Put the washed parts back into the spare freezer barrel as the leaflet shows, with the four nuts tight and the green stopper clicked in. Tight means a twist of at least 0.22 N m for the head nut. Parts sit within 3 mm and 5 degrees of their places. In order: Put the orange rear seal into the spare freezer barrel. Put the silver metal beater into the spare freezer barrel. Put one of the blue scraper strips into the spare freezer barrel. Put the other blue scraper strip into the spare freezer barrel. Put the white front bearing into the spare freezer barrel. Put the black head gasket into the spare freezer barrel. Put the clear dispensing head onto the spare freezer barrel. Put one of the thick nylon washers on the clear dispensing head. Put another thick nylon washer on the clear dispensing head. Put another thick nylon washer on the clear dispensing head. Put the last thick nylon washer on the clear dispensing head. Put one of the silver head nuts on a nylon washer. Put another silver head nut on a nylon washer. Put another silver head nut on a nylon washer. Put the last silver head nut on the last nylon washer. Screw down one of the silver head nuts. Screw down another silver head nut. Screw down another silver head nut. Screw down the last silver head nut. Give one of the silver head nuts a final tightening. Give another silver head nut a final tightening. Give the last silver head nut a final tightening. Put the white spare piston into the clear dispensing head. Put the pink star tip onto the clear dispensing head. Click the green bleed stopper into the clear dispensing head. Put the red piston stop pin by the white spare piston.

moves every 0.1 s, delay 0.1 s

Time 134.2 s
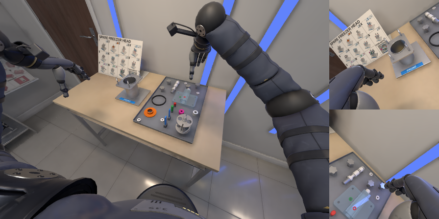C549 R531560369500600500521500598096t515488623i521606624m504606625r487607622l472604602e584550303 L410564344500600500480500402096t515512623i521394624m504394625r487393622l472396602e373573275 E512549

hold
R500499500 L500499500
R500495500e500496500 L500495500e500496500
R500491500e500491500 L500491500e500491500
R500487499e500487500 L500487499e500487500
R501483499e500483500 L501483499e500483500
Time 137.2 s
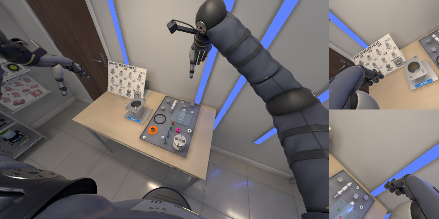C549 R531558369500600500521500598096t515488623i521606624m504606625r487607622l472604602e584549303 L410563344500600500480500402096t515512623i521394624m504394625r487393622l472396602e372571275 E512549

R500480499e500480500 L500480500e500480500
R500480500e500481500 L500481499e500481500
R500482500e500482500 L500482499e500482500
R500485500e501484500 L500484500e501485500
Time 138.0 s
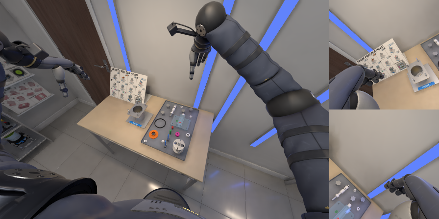C549 R531561369500600500521500598096t515488623i521606624m504606625r487607622l472604602e585550303 L410565344500600500480500402096t515512623i521394624m504394625r487393622l472396602e373573275 E512549

hold
hold
hold
hold
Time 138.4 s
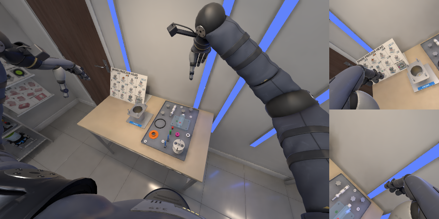C549 R531561369500600500521500598096t515488623i521606624m504606625r487607622l472604602e585550303 L410565344500600500480500402096t515512623i521394624m504394625r487393622l472396602e373573275 E512549

B500500504
B500500510
B500500517
B500500524
R498499500 B500500531
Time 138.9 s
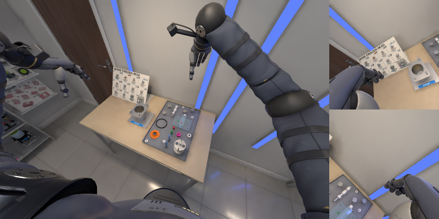C549 R531561369500600500521500598096t515488623i521606624m504606625r487607622l472604602e583550304 L410565344500600500480500402096t515512623i521394624m504394625r487393622l472396602e372573273 E512549

L499500499 B500500537
L499500499 B500500543
R499500499 B500500548
B500500553
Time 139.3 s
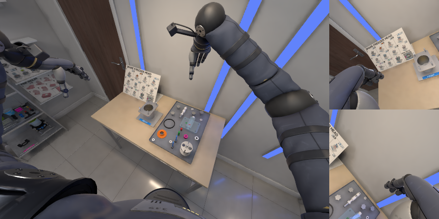C549 R531560369500600500521500598096t515488623i521606624m504606625r487607622l472604602e584550303 L410565344500600500480500402096t515512623i521394624m504394625r487393622l472396602e373573275 E512549

L499499499 B500500558
B500500563
B500500568
R499499500 B500500572
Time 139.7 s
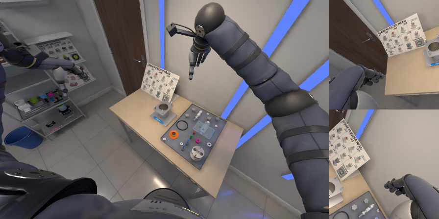C549 R531561369500600500521500598096t515488623i521606624m504606625r487607622l472604602e584550303 L410565344500600500480500402096t515512623i521394624m504394625r487393622l472396602e373573274 E512549

B500500575
B500500577
L500500499 B500500579
B500500582
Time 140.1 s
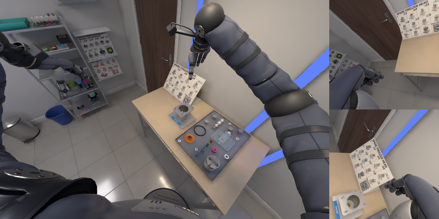C549 R531561369500600500521500598096t515488623i521606624m504606625r487607622l472604602e581550306 L410565344500600500480500402096t515512623i521394624m504394625r487393622l472396602e371573271 E512549

B500500583
B500500584
B500500584
R500500499 L500499499 B500500584
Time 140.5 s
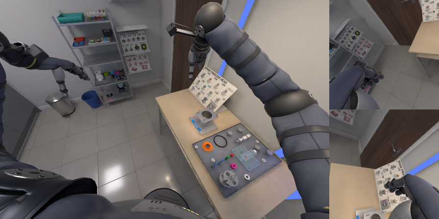C549 R531560369500600500521500598096t515488623i521606624m504606625r487607622l472604602e584550303 L410565343500600500480500402096t515512623i521394624m504394625r487393622l472396602e373573274 E512549

B500500583
B500500582
B500500580
B500500577
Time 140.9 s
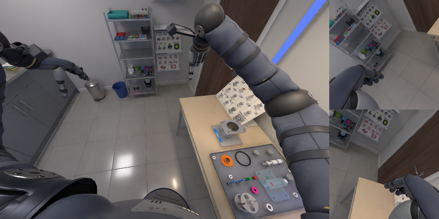C549 R531561369500600500521500598096t515488623i521606624m504606625r487607622l472604602e584550303 L409565343500600500480500402096t515512623i521394624m504394625r487393622l472396602e373573274 E512549

B500500574
B500500571
B500500567
B500500562
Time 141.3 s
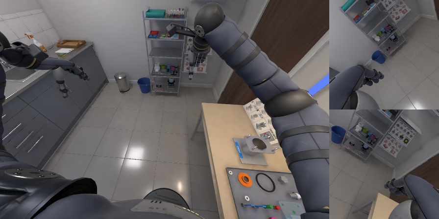C549 R531561369500600500521500598096t515488623i521606624m504606625r487607622l472604602e582550305 L409565343500600500480500402096t515512623i521394624m504394625r487393622l472396602e372573271 E512549

B500500557
L501500500 B500500552
R502500499 B500500547
L502500500 B500500541
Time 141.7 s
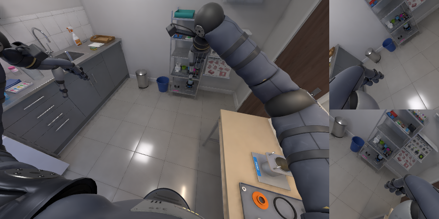C549 R531561369500600500521500598096t515488623i521606624m504606625r487607622l472604602e583550305 L409565344500600500480500402096t515512623i521394624m504394625r487393622l472396602e372573272 E512549

B500500535
B500500528
L501499500 B500500522
R502500500 B500500515
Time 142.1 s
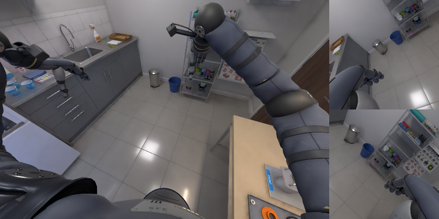C549 R531561369500600500521500598096t515488623i521606624m504606625r487607622l472604602e584550304 L410565344500600500480500402096t515512623i521394624m504394625r487393622l472396602e373573274 E512549

L502499501 B500500509
B501500502
L501500500 B503500495
R501500500 B506500486
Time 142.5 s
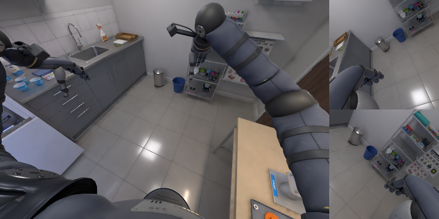C548 R531560369500600500521500598096t515488623i521606624m504606625r487607622l472604602e585550304 L410564344500600500480500402096t515512623i521394624m504394625r487393622l472396602e373573275 E512549

B510500478
R503501502 L502500502 B514500471
R503501502 B518499465
L503500502 B521499458
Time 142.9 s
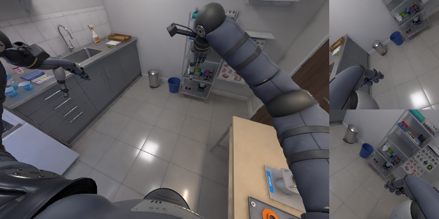C548 R531560369500600500521500598096t515488623i521606624m504606625r487607622l472604602e587550303 L410565344500600500480500402096t515512623i521394624m504394625r487393622l472396602e374573278 E512549

R502500501 B524499452
R502500500 B527499447
B530498441
B533498435
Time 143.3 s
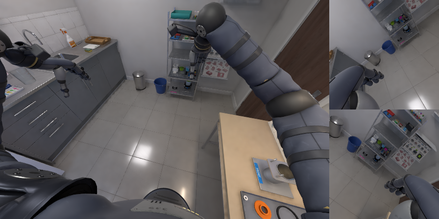C548 R532560369500600500521500598096t515488623i521606624m504606625r487607622l472604602e588550303 L410565344500600500480500402096t515512623i521394624m504394625r487393622l472396602e375573280 E512549

B535498431
R503501501 L503500502 B537498428
B538497424
B540497421
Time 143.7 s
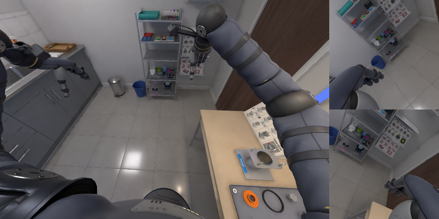C549 R532561369500600500521500598096t515488623i521606624m504606625r487607622l472604602e585550303 L411565344500600500480500402096t515512623i521394624m504394625r487393622l472396602e373572275 E512549

B541497420
B541497419
B542496417
B542496418
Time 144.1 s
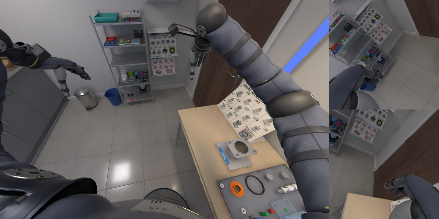C549 R532561369500600500521500598096t515488623i521606624m504606625r487607622l472604602e589550302 L411565344500600500480500402096t515512623i521394624m504394625r487393622l472396602e376572281 E512549

B541497420
B540497422
B540497422
B538497425
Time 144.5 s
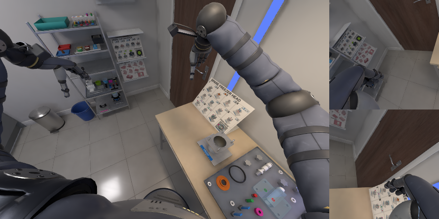C549 R532561369500600500521500598096t515488623i521606624m504606625r487607622l472604602e588550302 L410565344500600500480500402096t515512623i521394624m504394625r487393622l472396602e375572280 E512549

B536497429
B534497433
B532497438
R500499498 B530498444
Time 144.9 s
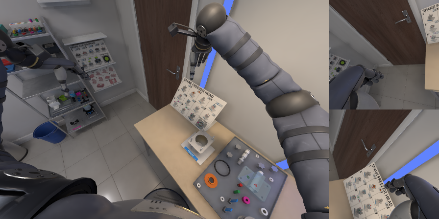C549 R532561368500600500521500598096t515488623i521606624m504606625r487607622l472604602e587550302 L410565344500600499480499402096t515512623i521394624m504394625r487393622l472396602e374572279 E512549

L499499497 B527498450
B523498455
B520498460
R499499498 B517499468
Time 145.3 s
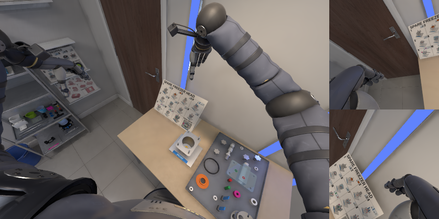C549 R532561368500600500521500598096t515488623i521606624m504606625r487607622l472604602e586550302 L410565344500600499480500402096t515512623i521394624m504394625r487393622l472396602e374573277 E512549

B513499475
B509499481
R498499498 B505499487
R497498498 L498499497
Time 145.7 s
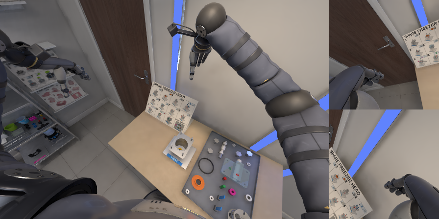C549 R531561369500600500521500598096t515488623i521606624m504606625r487607622l472604602e585550303 L410565344500600499480499402096t515512623i521394624m504394625r487393622l472396602e373573275 E512549

hold
R499499498
L500500500
hold
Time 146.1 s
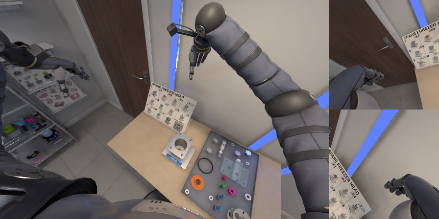C548 R531560369500600500521500598096t515488623i521606624m504606625r487607622l472604602e585550304 L410564344500600500480500402096t515512623i521394624m504394625r487393622l472396602e373573275 E512549

hold
hold
hold
B500500500
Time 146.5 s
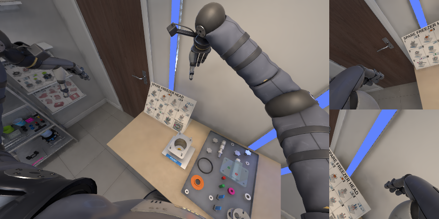C549 R531561369500600500521500598096t515488623i521606624m504606625r487607622l472604602e584550303 L410565344500600500480500402096t515512623i521394624m504394625r487393622l472396602e373573275 E512549

E490503
E465512
E432523
E402533
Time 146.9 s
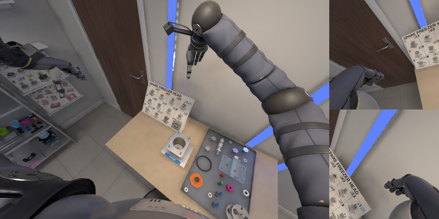C550 R520560371500600500513500599096t515488623i521606624m504606625r487607622l472604602e579550310 L401564337500600500487500401096t515512623i521394624m504394625r487393622l472396602e370572265 E508550

E384539
E385538
E403532
E437521
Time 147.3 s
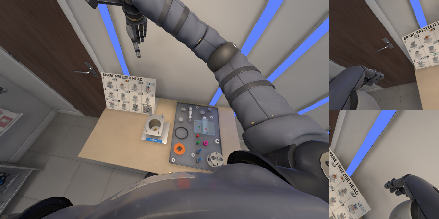C559 R455557367500600500466500594096t515488623i521606624m504606625r487607622l472604602e534547340 L365561282500600500534500406096t515512623i521394624m504394625r487393622l472396602e369570204 E480559

hold
hold
hold
hold
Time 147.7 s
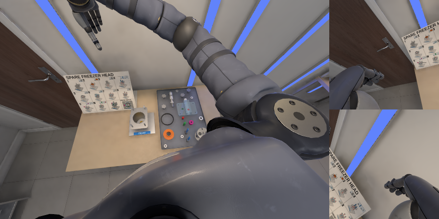C562 R434557359500600500451500587096t515488623i521606624m504606625r487607622l472604602e517546345 L359561261500600500549500413096t515512623i521394624m504394625r487393622l472396602e376569184 E471562

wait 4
Ri501500500m501500500r500484501l500495502
Ri502500500r500456492l502471507
Rm502500500r502437465l506442492
Ri502500500r503451448l507441464
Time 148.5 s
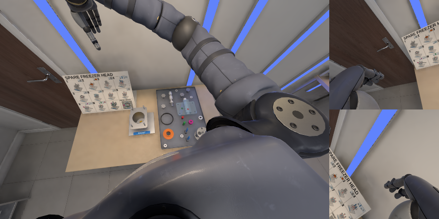C562 R434557359500600500451500587096t515488623i522605624m505606625r487576619l473587608e517546345 L359561261500600500549500413096t515512623i521394624m504394625r487393622l472396602e376569184 E471562

Rr502477456l505465455
Rr501496479l501492465
Rl500500488
R501500500t500502501i500496501m500498500r500501496l501501494
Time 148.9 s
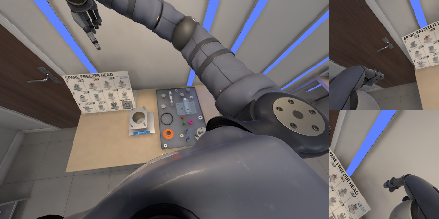C562 R434557359500600500451500587096t515488623i524605624m506606625r490539570l478539562e517546345 L359561261500600500549500413096t515512623i521394624m504394625r487393622l472396602e376569184 E471562

R506505496t500511501i500486501m500489500e509502503
R514512491t500511501i500486501m500488500e517503506
R521522486t500513501i500489500m500488500e523510507
R526531483500499500500t500512500i500490500m500488500e528519507
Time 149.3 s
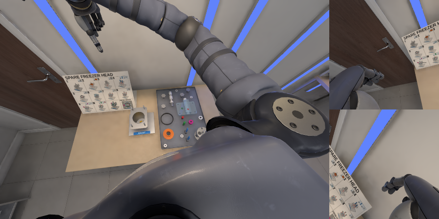C562 R439563356500600500451500587078t515499624i524591626m506594625r490540566l479540559e524549347 L359561261500600500549500413096t515512623i521394624m504394625r487393622l472396602e376569185 E471562

R529536481t500512500i500496500m500488500
R529537480t500505500i500496500m500495500
R528536479t500504500i500497500m500496500
R529536478t500507500i500496500m500497500r500500499
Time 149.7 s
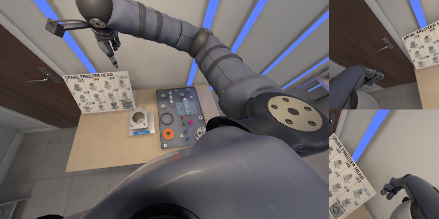C562 R450576348499600501451499587061t515509625i524585626m506585625r490540566l479540559e536560348 L359561261500600500549500413096t515512623i521394624m504394625r487393622l472396602e376569184 E471562

R529536478499499499500t500501500i500499500m500498500
R529536479t500506500i500497500m500496500
R529536479t500498500i500500499m501500500
R528536479500499500500e529518494
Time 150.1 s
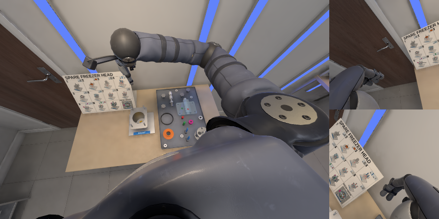C562 R463592339500600500450500586053t515514625i524582626m506581625r490540566l479540559e548570347 L359561261500600500549500413096t515512623i521394624m504394625r487393622l472396602e376569185 E471562

R528537479i500501500m500501500
R528537479
R527537479
R527537479
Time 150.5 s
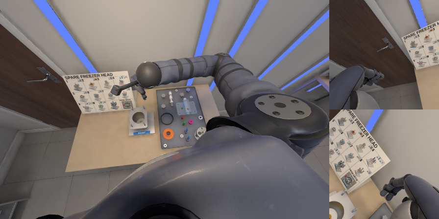C562 R477610328500600500449500586056t515511625i524582625m506582625r490540566l479540559e561578342 L359561261500600500549500413096t515512623i521394624m504394625r487393622l472396602e376569184 E471562

R527538480500499500500
R527539480e529512485
R526540480e528514482
R524540481e528516479
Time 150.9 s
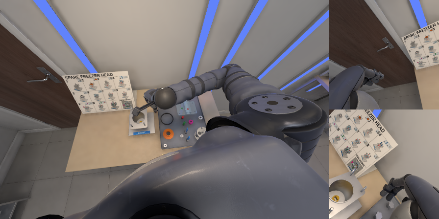C562 R487625321500600501448499586056t515511625i524582625m506582625r490540566l479540559e574585335 L359560261500600500549500413096t515512623i521394624m504394625r487393622l472396602e376569184 E471562

R524541481
R523542482500499500500
R522543484
R520544485
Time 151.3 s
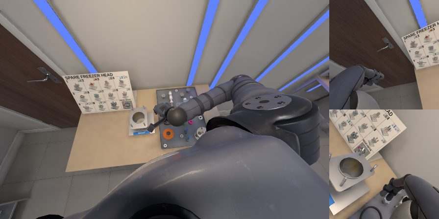C562 R499646312500600501448499585056t515511625i524582625m506582625r490540566l479540559e585590326 L359561261500600500549500413096t515512623i521394624m504394625r487393622l472396602e376569185 E471562

R518545486e512507486
R516546487500499500500e507507489
R513547490
R510548492
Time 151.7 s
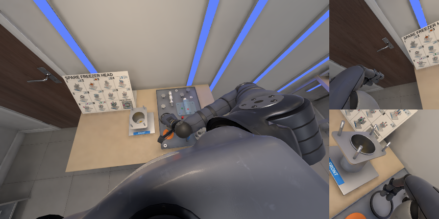C562 R506666306500600501447499585056t515511625i524582625m506582625r490540566l479540559e588594320 L359561261500600500549500413096t515512623i521394624m504394625r487393622l472396602e376569184 E471562

R507543495
R504536497e494510494
R501522499
hold
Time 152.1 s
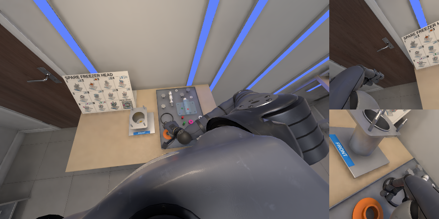C562 R508682305500600500447499585056t515511625i524582625m506582625r490540566l479540559e586599317 L359561261500600500549500413096t515512623i521394624m504394625r487393622l472396602e376569185 E471562

R500501501
hold
hold
R500505500
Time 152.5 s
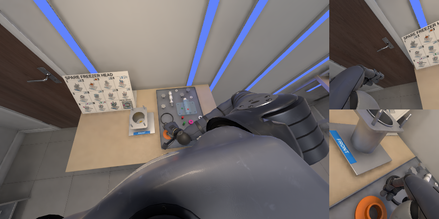C562 R508682305500600500447500585056t515511625i524582625m506582625r490540566l479540559e586599317 L359561261500600500549500413096t515512623i521394624m504394625r487393622l472396602e376569185 E471562

R500512500t500502500i500498500m500498500
R500514500499499500500t500505500
R500512499t500502500
R501507500500500500500t500506500i500497500m500497500
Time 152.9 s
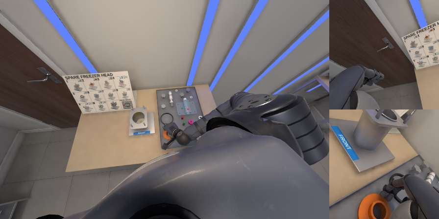C562 R508688305500600500446500584051t515514625i524581625m506580625r490540566l479540559e585601316 L359561261500600500549500413096t515512623i521394624m504394625r487393622l472396602e376569184 E471562

Rt500499500i500499500m500499500
R500500500
Rt500501500i500497500m500497500
Rt500511500i500489500m500489500
Rt500504500i500498500m500498500
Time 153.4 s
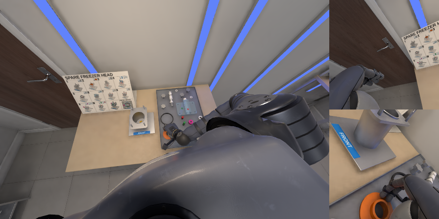C562 R508688305500600500446500584043t515517625i524576626m506576626r490540566l479540559e585601315 L359561261500600500549500413096t515512623i521394624m504394625r487393622l472396602e376569185 E471562

Ri500498500m500498500
Rt500500499i500497500m500498500
Rt500510498i499493499m500493498r500500499l500500499
Rt500501500i500498500m500498500r500500501l500499500
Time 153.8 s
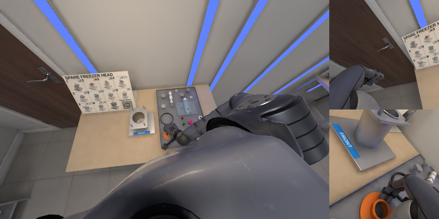C562 R508688305500600500446500584035t515521624i524571626m506571625r490540566l479540559e585601315 L359561261500600500549500413096t515512623i521394624m504394625r487393622l472396602e376569185 E471562

Rt500502500i500498500m500499500
Rt501510499i500494499m500495499r500500499l500500499
Rt502519496i499490498m500491497r500500497l500500497
Rt502521494i499489497m500490496l501500497
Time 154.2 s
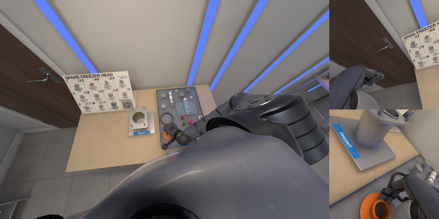C562 R508688305500600500446500584033t515522624i524570626m506570625r490540565l479539558e585601315 L359561261500600500549500413096t515512623i521394624m504394625r487393622l472396602e376569185 E471562

Rt502522494i498488497m500489496r500500497l501501497
Rr500500497
Rl500501498
Rr500500497l500500498
hold
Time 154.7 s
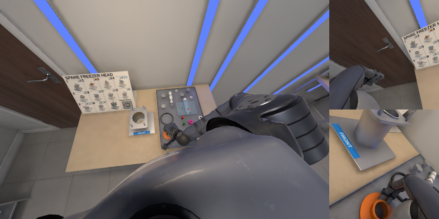C562 R508688305500600500446500584032t515522624i524570625m506570625r490540561l479540554e585601315 L359561261500600500549500413096t515512623i521394624m504394625r487393622l472396602e376569185 E471562

R500494500r500501497l500501498
R500487500
R499477501
R497467501500499500500i499488497r500501498l500501498e505489509
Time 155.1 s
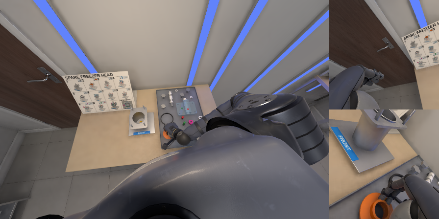C562 R507681305500600500446500584032t515522624i524570625m506570625r490541558l479541552e587599316 L359561261500600500549500413096t515512623i521394624m504394625r487393622l472396602e376569185 E471562

R492458503e502487513
R487453505500499500500e499488513
R481453508500498500500m499489497r499501499e493491513
R476455510e486494515
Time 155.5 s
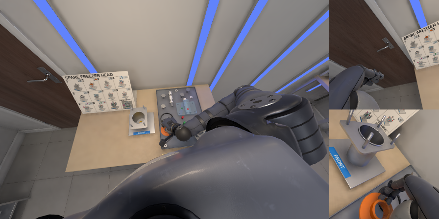C562 R501660308500600500444500583032t515522624i524570625m506570625r490542556l478542551e586594322 L359561261500600500549500413096t515512623i521394624m504394625r487393622l472396602e376569185 E471562

R471457511500499500500
R467460513500499500500
R463465515500498499500
R460469516e462499518
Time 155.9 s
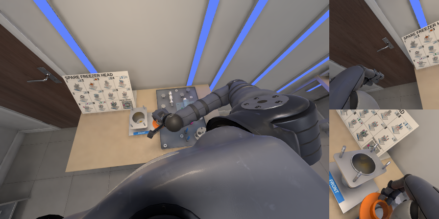C562 R488645313500600500443500582032t515522624i524570625m506570625r490542556l478542551e575593329 L359561261500600500549500413096t515512623i521394624m504394625r487393622l472396602e376569185 E471562

R457475517500499500500e459498516
R455481518e459498513
R454494518500499500500e460500509
R455507517500498501500
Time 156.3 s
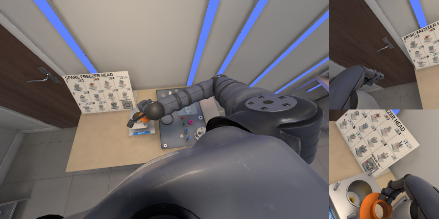C562 R466638321500600500441501581032t515522624i524570625m506570625r490542556l478542551e557593335 L359561261500600500549500413096t515512623i521394624m504394625r487393622l472396602e376569185 E471562

R466523514
R479536509501499501500
R492538503
R499532500e500508493
